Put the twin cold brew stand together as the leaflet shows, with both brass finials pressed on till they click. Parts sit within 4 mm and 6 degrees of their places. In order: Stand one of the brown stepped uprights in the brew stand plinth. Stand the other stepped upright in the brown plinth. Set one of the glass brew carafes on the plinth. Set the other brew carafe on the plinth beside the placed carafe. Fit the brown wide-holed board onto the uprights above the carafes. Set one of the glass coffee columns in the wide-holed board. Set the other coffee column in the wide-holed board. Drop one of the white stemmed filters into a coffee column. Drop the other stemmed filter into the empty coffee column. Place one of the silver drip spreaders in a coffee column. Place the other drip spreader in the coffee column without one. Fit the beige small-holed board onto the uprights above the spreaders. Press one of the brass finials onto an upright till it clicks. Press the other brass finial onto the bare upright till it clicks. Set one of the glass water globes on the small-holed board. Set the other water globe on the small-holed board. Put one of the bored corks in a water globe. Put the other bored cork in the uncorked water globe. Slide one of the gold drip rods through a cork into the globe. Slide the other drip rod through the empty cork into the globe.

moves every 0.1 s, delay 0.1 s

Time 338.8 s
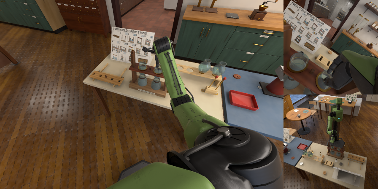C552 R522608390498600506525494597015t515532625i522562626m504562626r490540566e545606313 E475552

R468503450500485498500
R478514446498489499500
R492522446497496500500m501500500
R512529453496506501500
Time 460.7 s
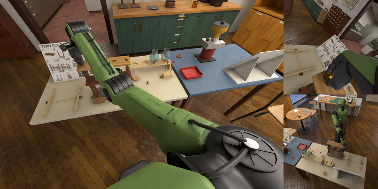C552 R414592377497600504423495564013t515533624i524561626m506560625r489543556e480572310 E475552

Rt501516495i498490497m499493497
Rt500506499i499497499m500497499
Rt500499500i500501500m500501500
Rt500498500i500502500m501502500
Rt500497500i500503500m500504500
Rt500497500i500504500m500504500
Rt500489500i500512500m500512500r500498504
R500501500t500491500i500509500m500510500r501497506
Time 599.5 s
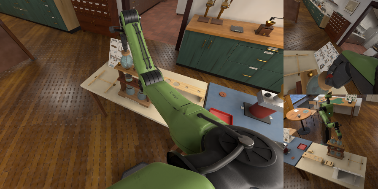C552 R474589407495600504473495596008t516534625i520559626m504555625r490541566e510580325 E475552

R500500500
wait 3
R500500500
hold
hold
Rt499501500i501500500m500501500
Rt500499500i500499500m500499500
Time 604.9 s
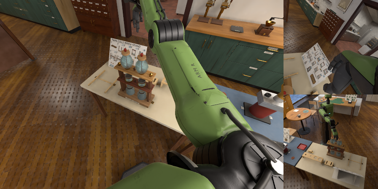C552 R492566427495600504481495598041t515519624i524574625m506574626r490541566e518538333 E475552

done
